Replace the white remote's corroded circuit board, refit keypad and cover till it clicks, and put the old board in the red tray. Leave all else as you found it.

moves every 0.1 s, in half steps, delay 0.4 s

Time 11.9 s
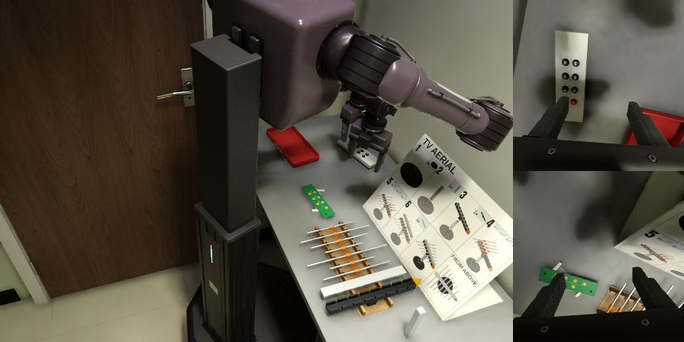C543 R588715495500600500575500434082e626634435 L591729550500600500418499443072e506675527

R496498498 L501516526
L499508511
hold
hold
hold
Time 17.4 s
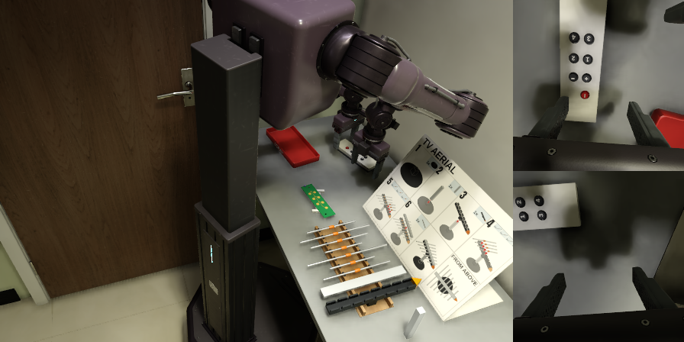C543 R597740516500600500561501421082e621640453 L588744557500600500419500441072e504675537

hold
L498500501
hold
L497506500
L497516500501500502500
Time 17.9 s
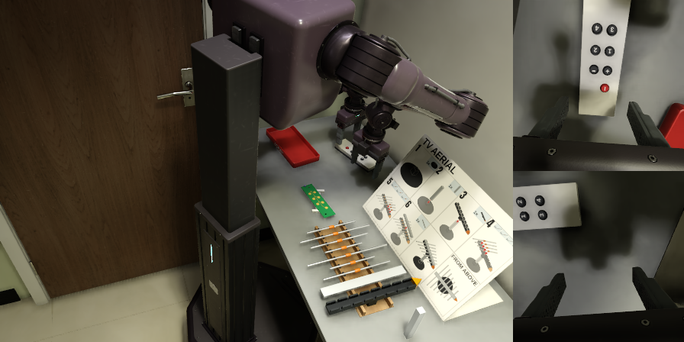C543 R597740516500600500561501421082e621640453 L591743562500600500419500441072e507674539

L497524500
L497526500
L497526500
L499524498
L497516500
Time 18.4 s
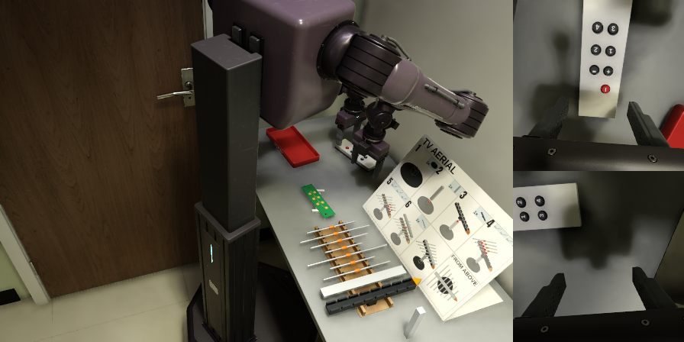C543 R597740516500600500561501421082e621640453 L590745562500600500419500441072e507674540

L497506500
hold
hold
L499498498500500500471
L499498498
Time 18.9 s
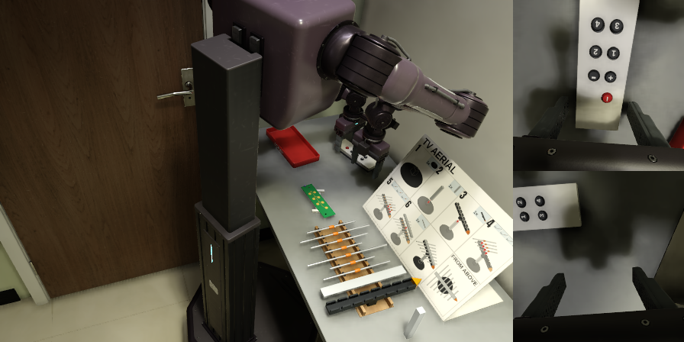C543 R597740517500600500561501421082e621640453 L590752562499600500419500441072e508673543

hold
hold
hold
hold
hold
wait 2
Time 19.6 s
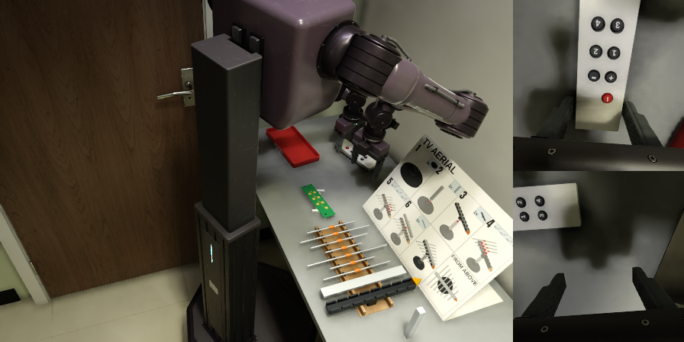C543 R597740516500600500561501421082e621640453 L591752562499600500419499441054e508673543

hold
R501504502 L497484497
R504510505499502498500 L494472490
R500508503 L482478470
L469488447
L461494431
L458498425
L464504438500498500500
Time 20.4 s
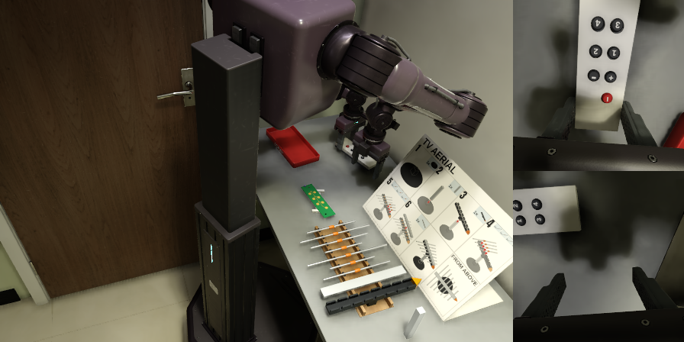C543 R598741517500600500560500420082e621640453 L590749561499600500419500441053e507673541

L476510460
L489516481
L496520493499500498500
L499512498
hold
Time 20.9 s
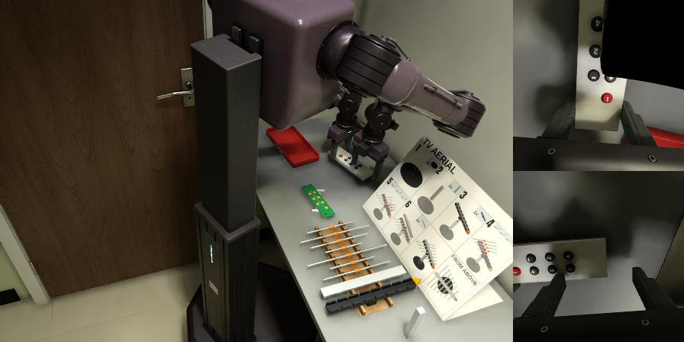C543 R598741517500600500560500420082e620641454 L581748544499600501420500440053e495677534

hold
R499498498
hold
hold
R492510507
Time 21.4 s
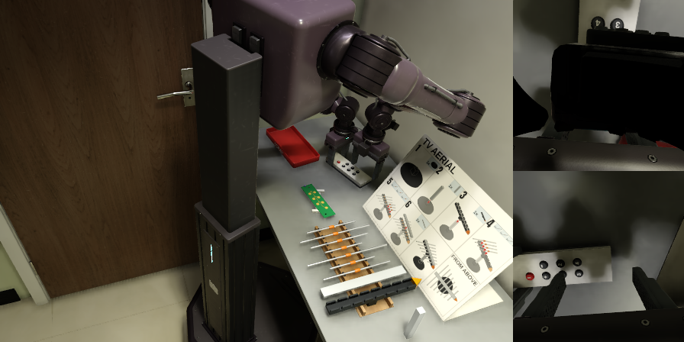C543 R598741517500600500560500420082e620641454 L580752542500600500420500440053e494677535

R488522513501502502500
R489528509
R494528505
R497524500
R497516500
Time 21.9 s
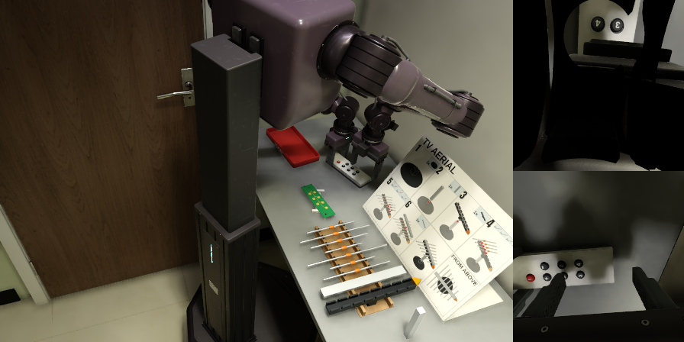C543 R597743518500600500560500420082e620641455 L580752542500600501420500440053e494677535

hold
L499498498
R500502497
R500502497499500498500
hold
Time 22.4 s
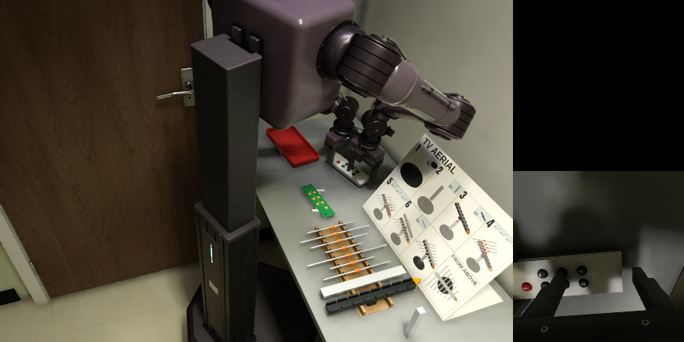C543 R596749520499600501559501420082e617644457 L579752542499600500420500440053e494677535

R499506498 L499496498
R499510498 L499494498
R500514497 L500490500
R500518497 L502488499
R500520497 L500488497
R502522496 L500492497
hold
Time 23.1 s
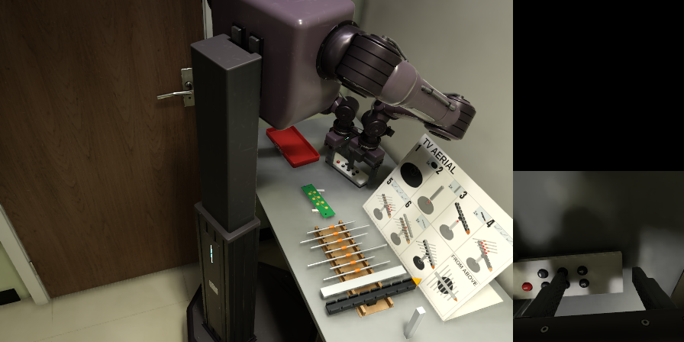C543 R596749520499600501560502420081e617645456 L579752542499600500420500440053e494677535

R502522496
hold
hold
R500508494
R500494494 L502492499
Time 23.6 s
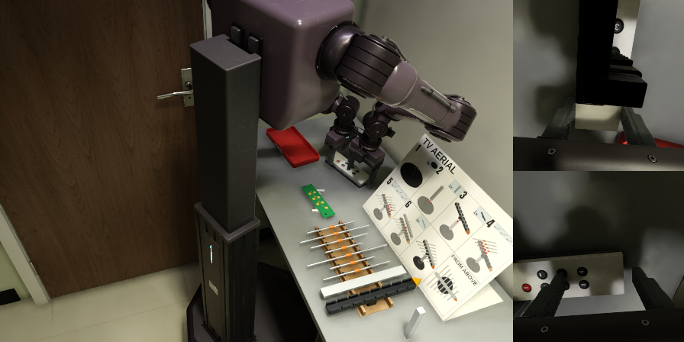C543 R596749520497600503560504420081e617645455 L579751542499600502421500439053e494677535

R500472497e505486512 L502480499
R499452496e512478508 L500470500
R497452497 L507470508499496498500
R497466497 L518476524502490499500
R499484498 L537486545502484496500
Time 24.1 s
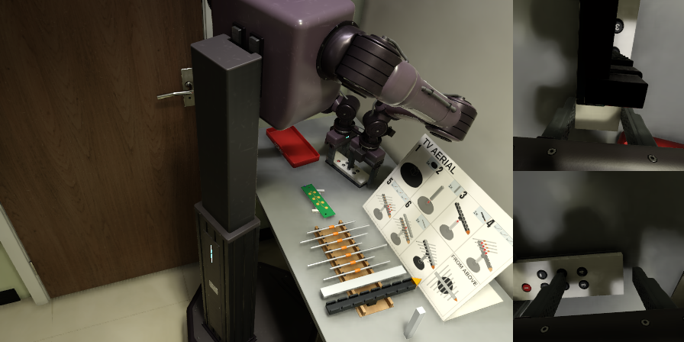C543 R596748520498600502559502420082e618645455 L580750542499600501420500440053e494677534

R498496501500500500520 L545494564502482496500
R491500514 L532496579502486496500
R479502524 L507498587
R464502534 L470500582500506500500
R456504541 L443500574498514501500
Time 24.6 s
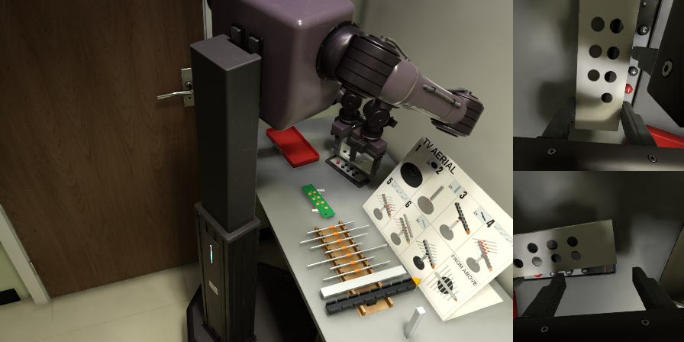C543 R596740519500600500559500420082e620641455 L586744549502600501425502433053e498677533

R462502536 L435502565500516503500
R474502525 L444504560501514504500
R489500512 L464510544500510503500
L481518530500504503500
L492526512
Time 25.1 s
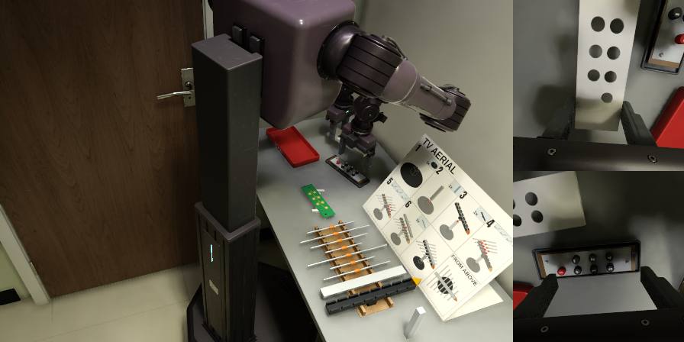C543 R589741528499600500559501420102e616643463 L581745571502600501424502435053e500675539

R500500497 L498530501
L499530498
L497526497500500500519
L499514498
hold
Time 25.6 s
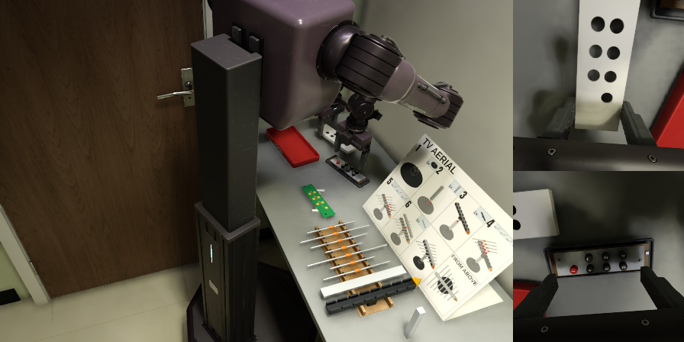C543 R587741530500600500559500419102e613644467 L574750580499600500420500440053e498675544

hold
hold
hold
hold
hold
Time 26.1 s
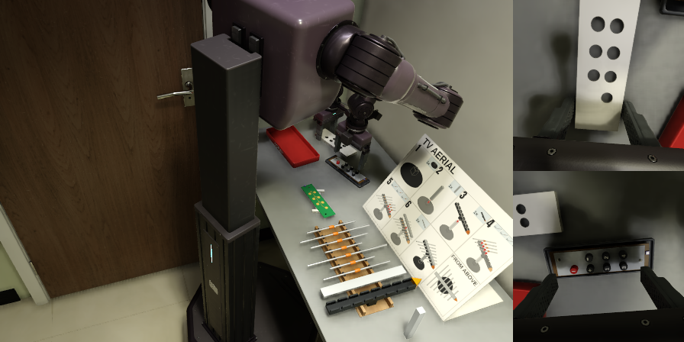C543 R587741530500600500559500420102e613644467 L574755580499600500420500440066e498674547

hold
hold
R500498497
L500498497
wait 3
R499510498
R499522498500498500500
R497532497e489506512
R496534498
R497530500
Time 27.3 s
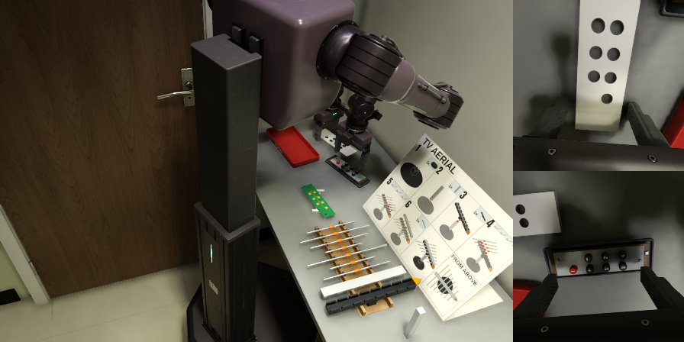C543 R587741530500600500559500420102e614644466 L574754580499600500420500440072e498674547

R499522498
R499510498
hold
hold
R500500497500500500480
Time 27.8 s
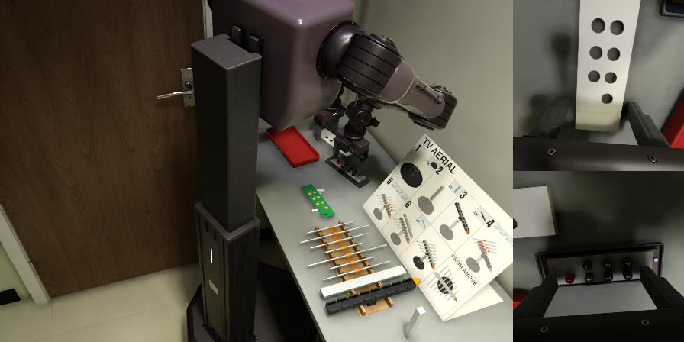C543 R586749530500600500560500420102e611646468 L574754580499600500420500440072e498674547

hold
hold
hold
hold
hold
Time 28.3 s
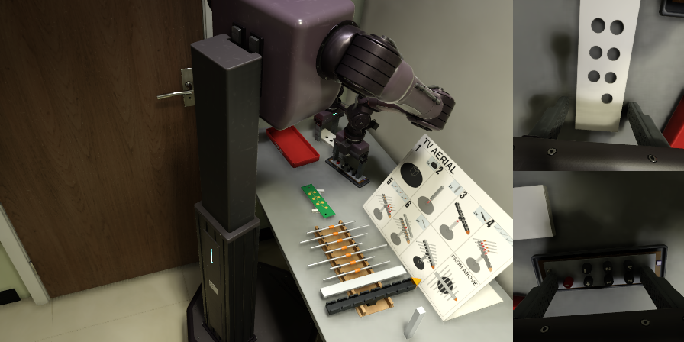C543 R587751530500600500560500420102e610647468 L574754580499600500420500440072e498674547

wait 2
R499484498 L499482498
R497468497 L499466496500500500482
R495462491 L501456486
R491462481499502498500 L503456473
R483466459499504498500 L511468448
R472470437499506498500 L515486423
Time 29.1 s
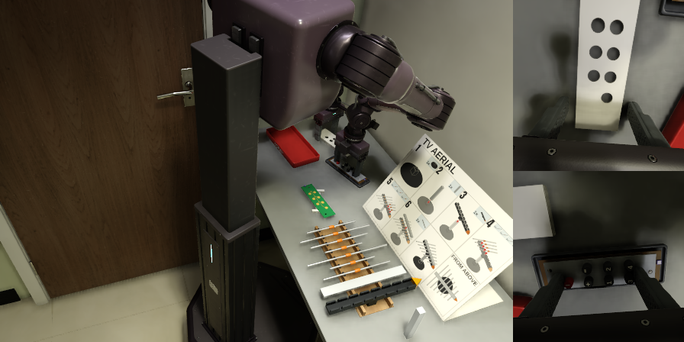C543 R586750530500600500560500420085e611647468 L574753580499600500420500440072e498674546

R467474417499508498500e522496449 L519496406
R469476407499508498500e524494442 L521498402
R475478402e521494433 L521500402
R481482400500502500500e520492426 L521502402500502500500
R491488399 L520500411
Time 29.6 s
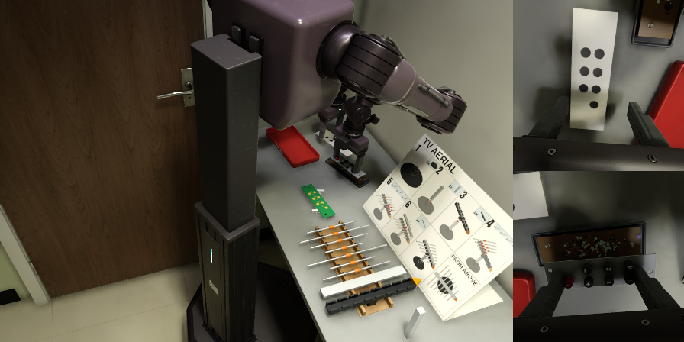C543 R583740522501600500558499418085e615645461 L577745570499600500420500440072e497676538

R501492398498498501500 L515498423
R514496400498496501500 L511498443
R521500402498494501500 L507500462
R523504411501494502500 L502500485
R523504426501494502500e500456415 L499498496
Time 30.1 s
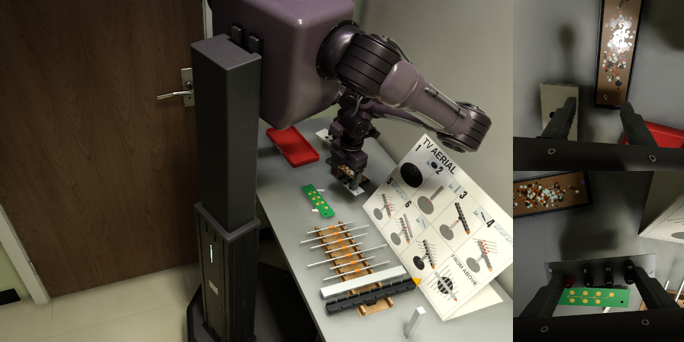C543 R577735496501600500554499416085e621643441 L583745544499600501420500441054e497677533

R518502444500494500500
R512502465
R505502485
R500500497500500500500
hold
